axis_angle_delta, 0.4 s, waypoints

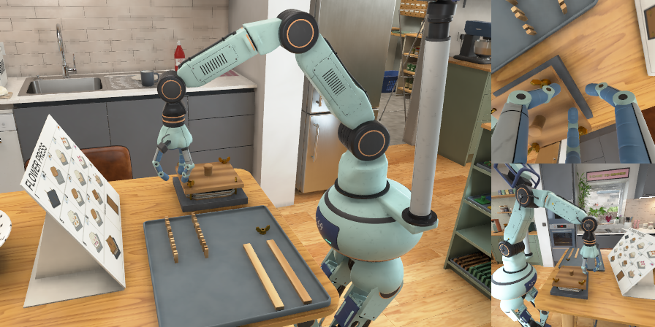R 521 -67 1040, -1 1 -100, 53 -85 -1, 44, tips 0 -31 147, 26 15 147, -26 15 147. Base. Camera 654 996 1545, -28 -87 -40, -96 29 2

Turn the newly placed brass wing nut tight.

position: -3.5 1.0 0.0; rotation: -0.80 -0.53 0.29 0.2; gripper: 4.4; thumb: 0.0 0.1 0.0; index: 0.0 0.0 0.0; middle: 0.0 0.1 0.0
base: 0.0 0.0 0.0
